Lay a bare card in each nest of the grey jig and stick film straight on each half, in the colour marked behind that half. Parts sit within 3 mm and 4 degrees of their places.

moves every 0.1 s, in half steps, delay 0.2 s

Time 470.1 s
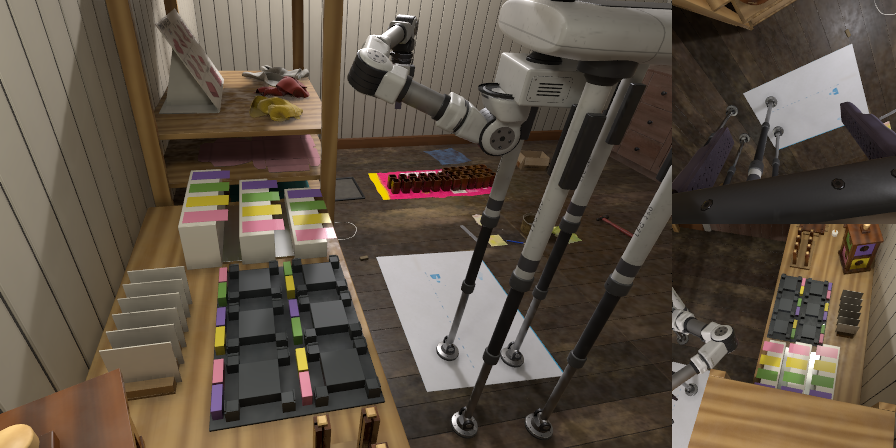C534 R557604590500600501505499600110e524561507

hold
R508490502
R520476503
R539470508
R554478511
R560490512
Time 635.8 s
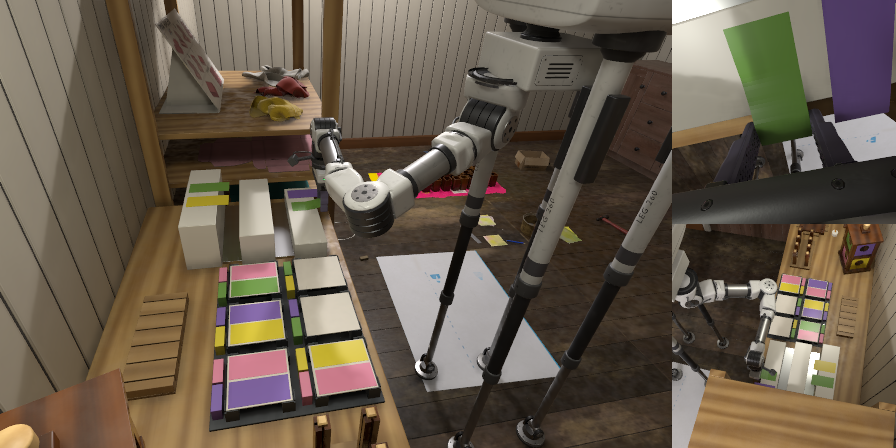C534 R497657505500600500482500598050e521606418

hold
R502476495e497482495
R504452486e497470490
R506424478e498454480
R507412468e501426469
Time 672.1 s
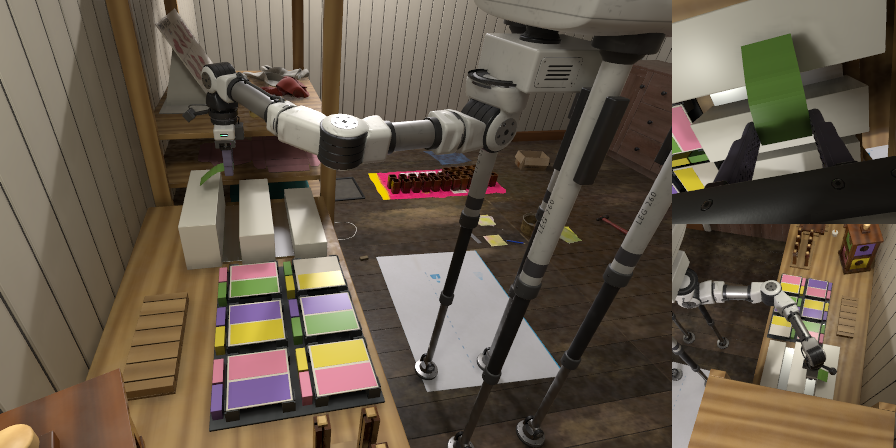C534 R438623487500600499481501598050e507578434

R595516437e564522409
R594520438
R594524438e575492417
R595526437e579490421
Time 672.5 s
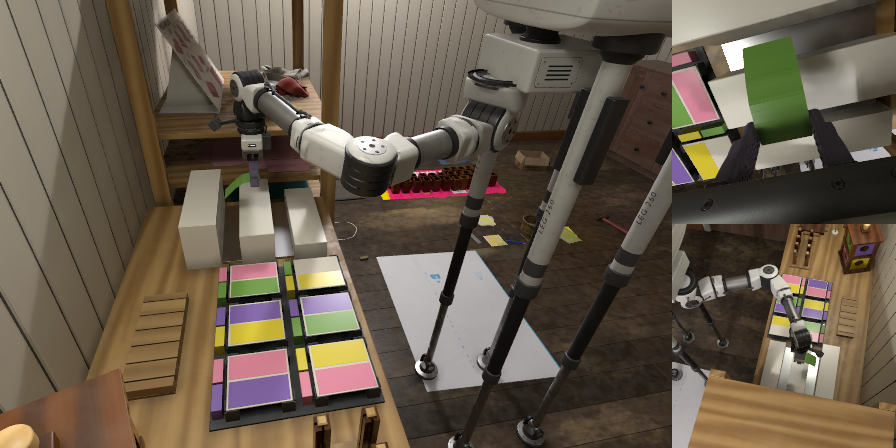C534 R456624474499600499482501598050e518581414

R595526437e588502423
R594528438e587524435
R592528439e594524438
R592532439e596526446
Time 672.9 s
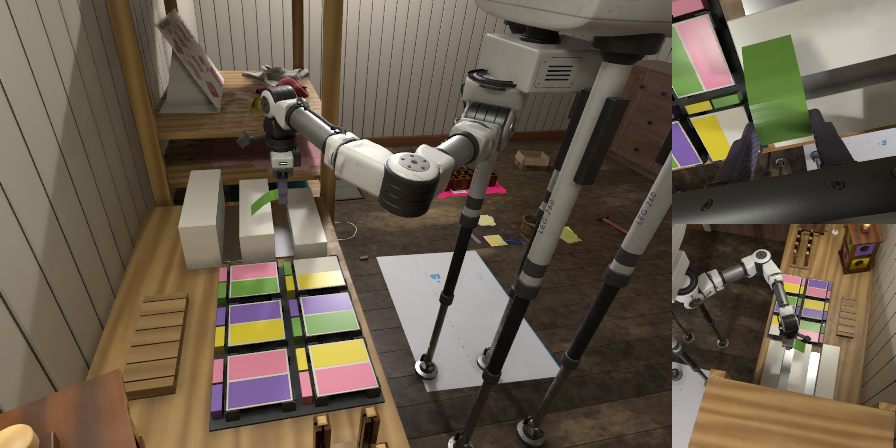C534 R475629462499600500482500598050e534581398

R590538440e604526448
R587542442e606524456
R575554449
R560564460
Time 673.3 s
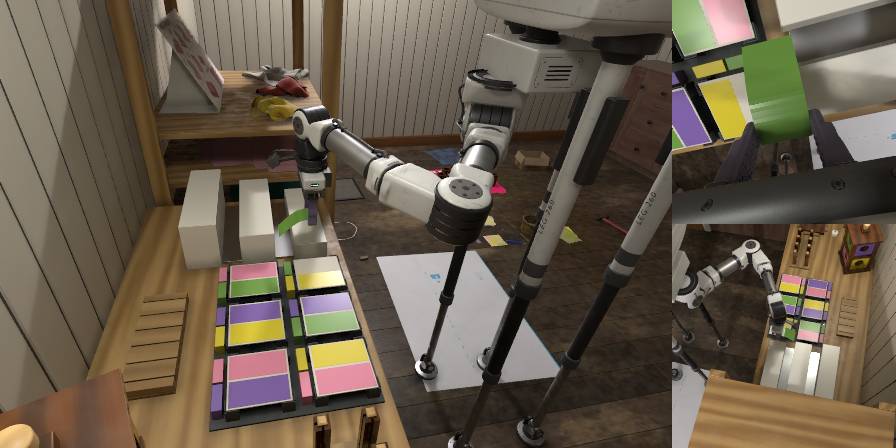C534 R495636449499600500482500598050e559587384

R542560472
R529546482
R515526489
hold
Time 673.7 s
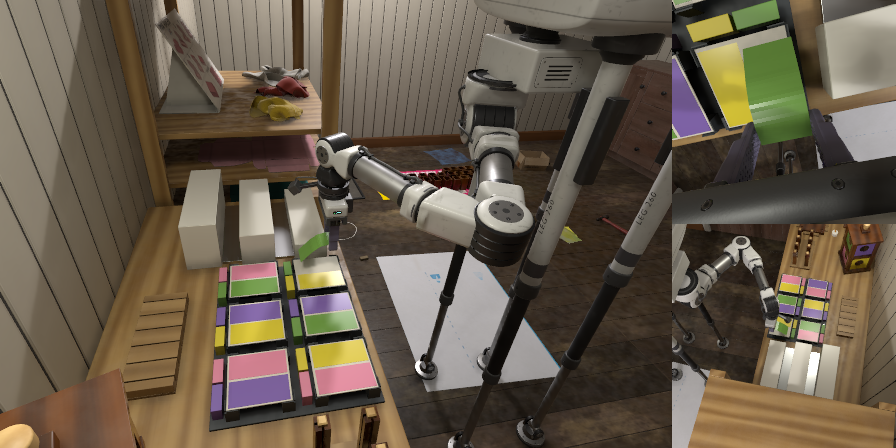C534 R505647442500600500482500598050e572594381

hold
hold
hold
R498522501
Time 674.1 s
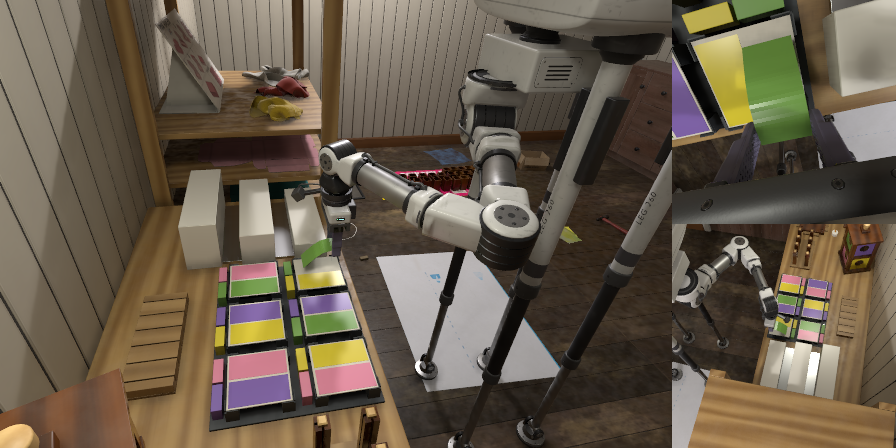C534 R505649442500600500482500598050e573594381

R498546501
R498558501e501526506
R497550499e504518503
R497534499e503510501
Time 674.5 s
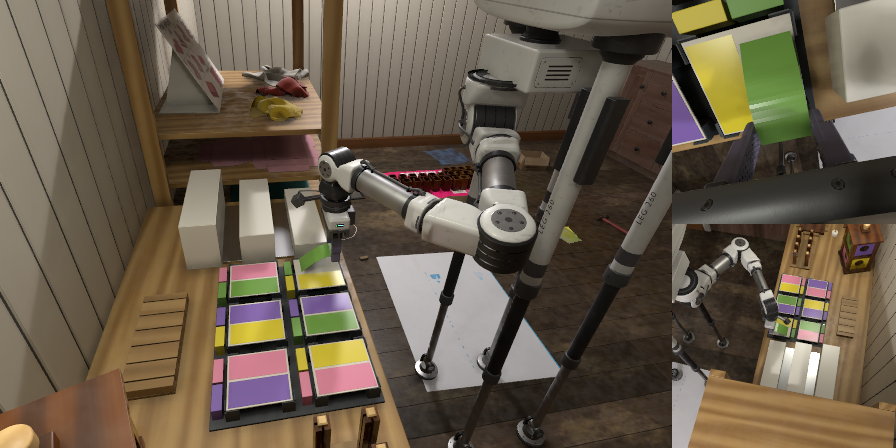C534 R505654442500600500482500598050e573597382

R500518500500498500512
hold
R500500500
hold
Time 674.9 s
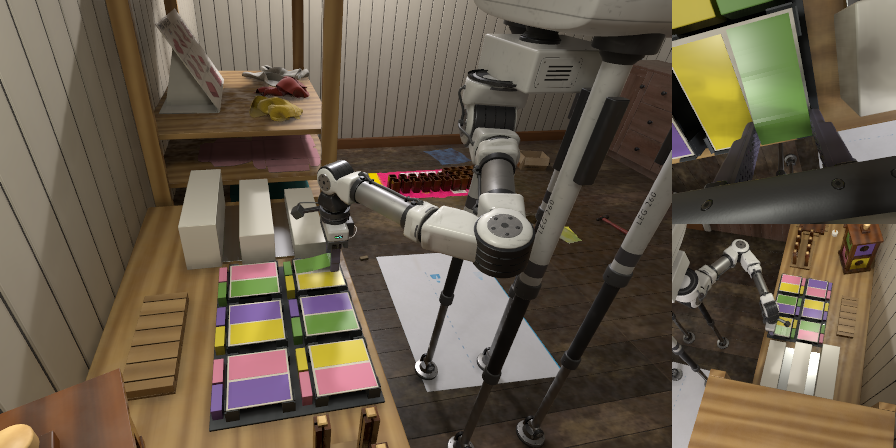C534 R505660442500600500481500598050e573599382

hold
hold
R500498500
R502490495
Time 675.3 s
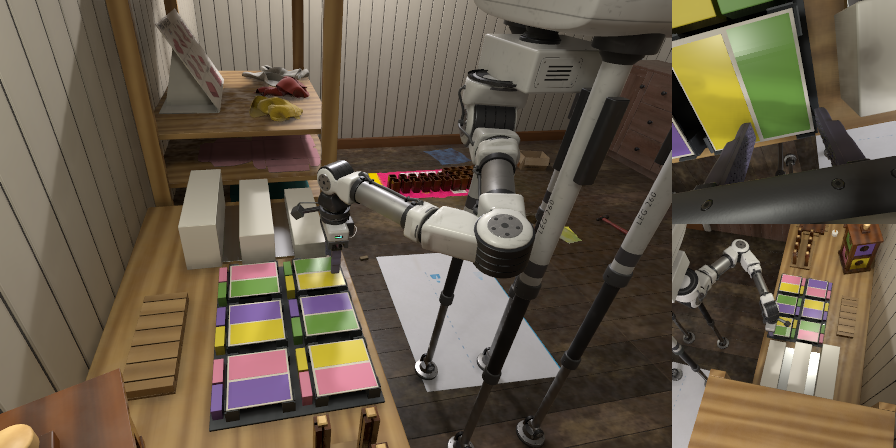C534 R505660442500600500481500598062e573599382

R505484488497500499500
R509486475495500498500
R510494465492500498500
R511502462490500499500
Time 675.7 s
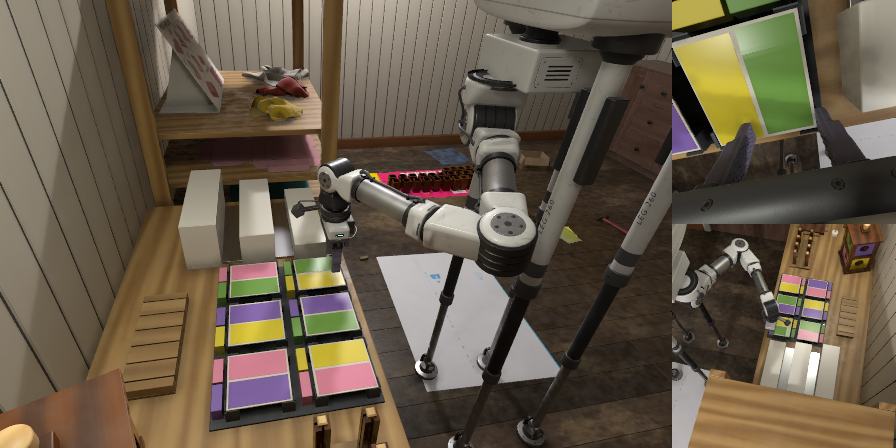C534 R506658440500600498481502598062e574598382

R509508467
R505514481496500500500
R500516491
R485510497
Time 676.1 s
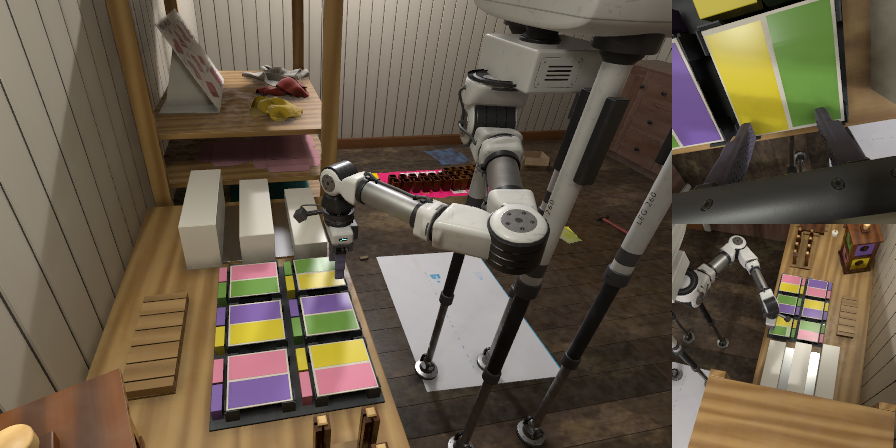C534 R507659434501600494481506598062e577596381

R467504494
R441504489e456496507
R426504487e444496511
R420504483e441496513
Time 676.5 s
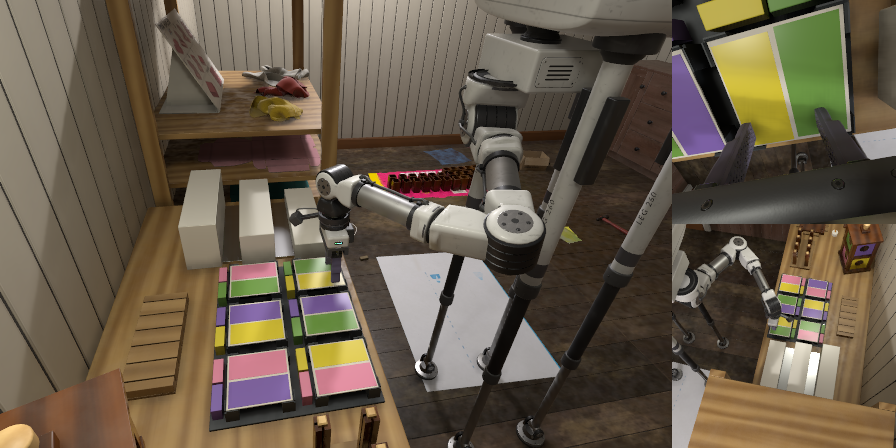C534 R504660433501600494482507598062e576597381

R425504485e446500514
R450502489e464496509
R477504497e484498504
hold
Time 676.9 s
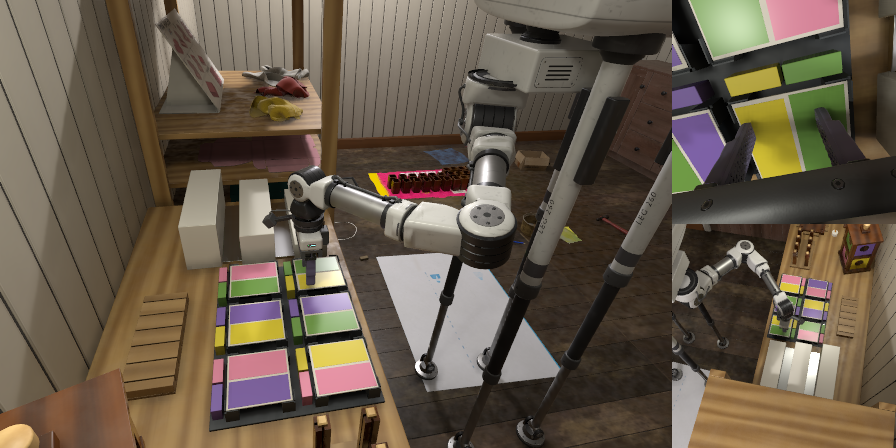C534 R489660430502600494482506598062e564596384

R497502499
hold
R497490499
R500468500501500502500
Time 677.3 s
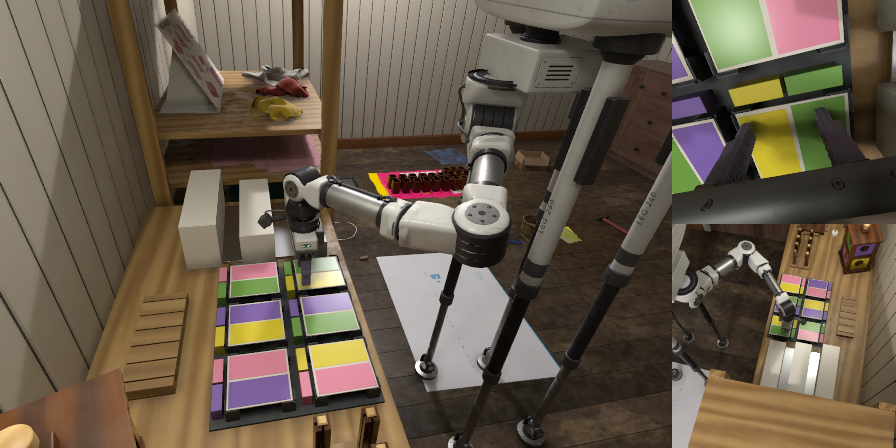C534 R488660430502600494481507598062e563596384

R504442503
R508422502503500501500
R516412505504500500500
R529410507505500502500e524462489
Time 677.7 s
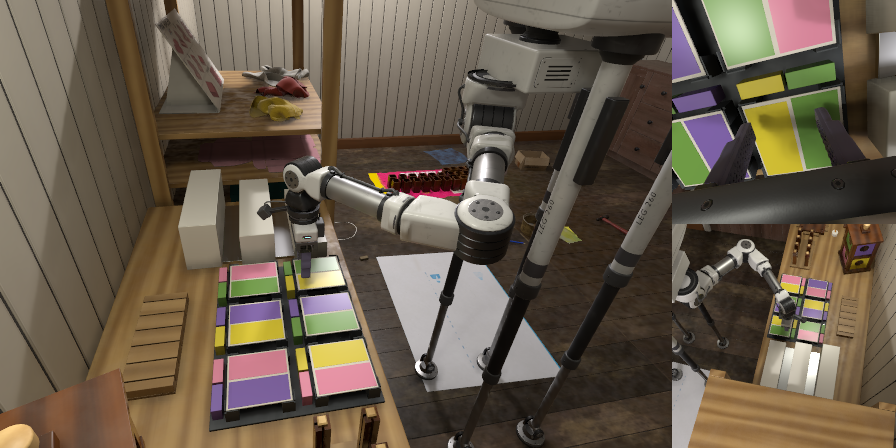C534 R488653430501600494481506598062e564593383

R537414509505500502500e528462489
R540422510504500500500e526464490
R535438510504500500500e523476492
R529454507504500500500e520482495
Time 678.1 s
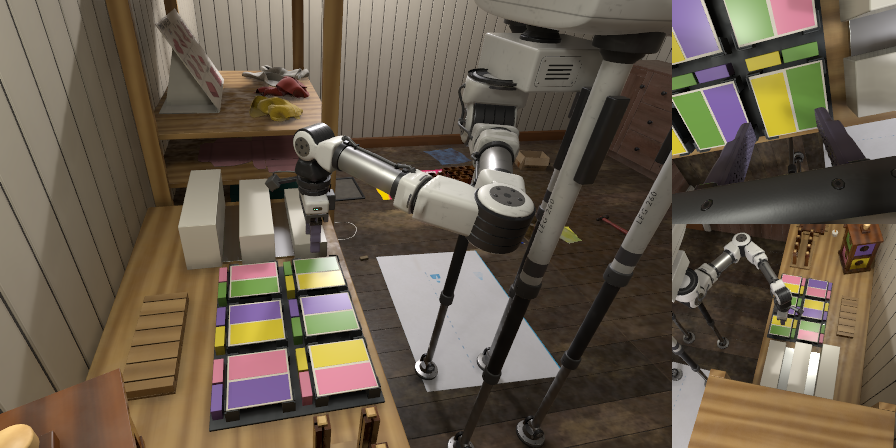C534 R494635431500600498481502598062e568586381

R518470504
R508484502
hold
hold
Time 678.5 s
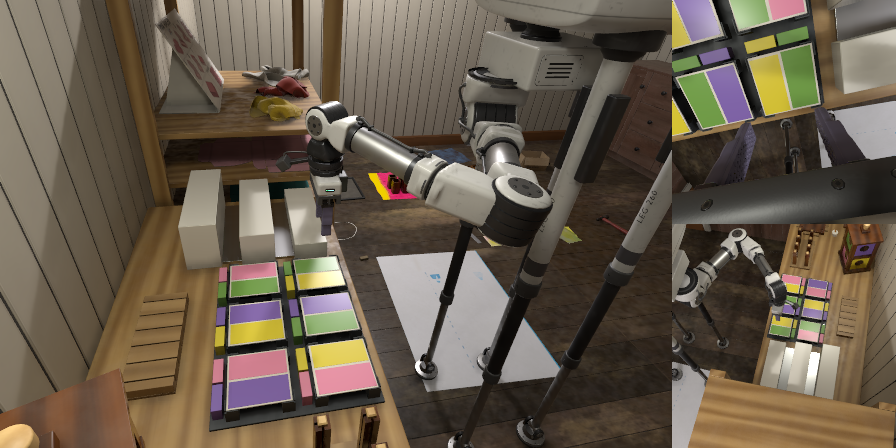C534 R499626432500600500481500598062e572582380

hold
hold
hold
hold
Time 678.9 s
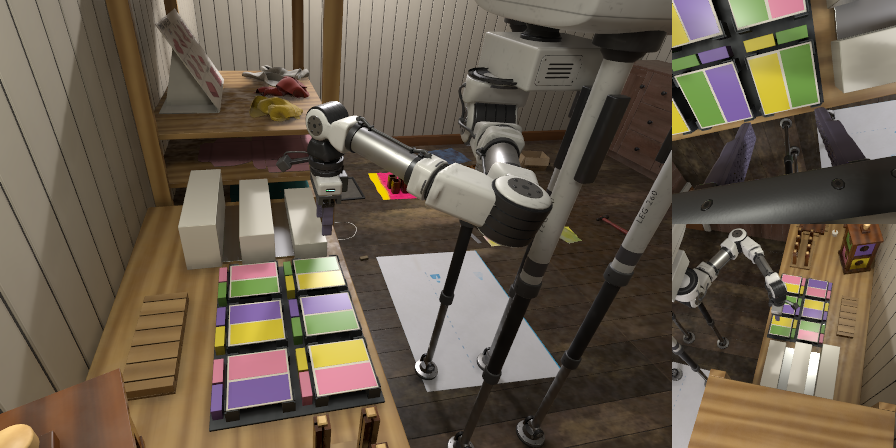C534 R499626432500600500481500598062e572582380

hold
hold
hold
hold
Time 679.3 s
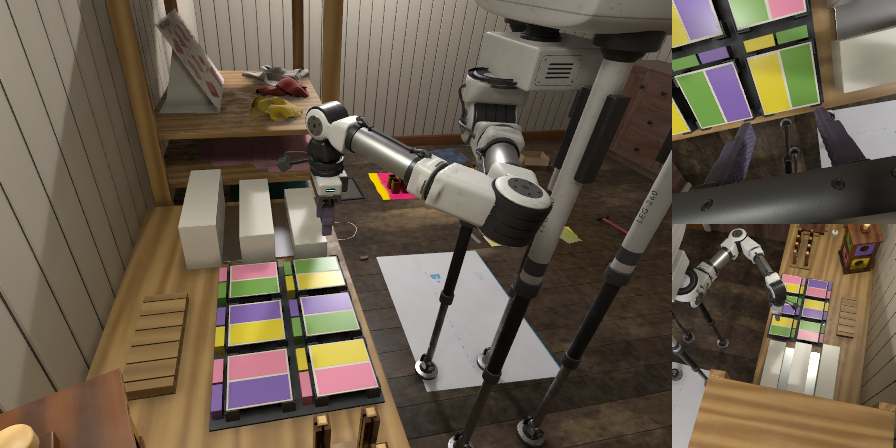C534 R499626432500600500481500598062e572582380

hold
hold
hold
hold
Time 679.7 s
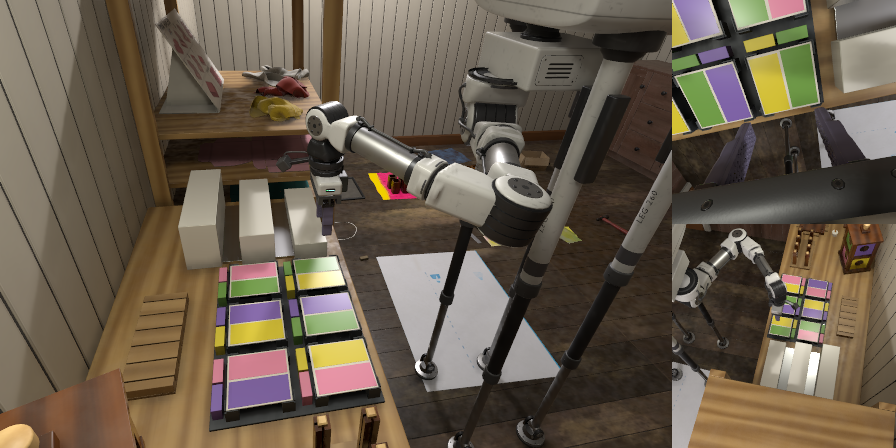C534 R499626432500600500481500598062e572582380

done
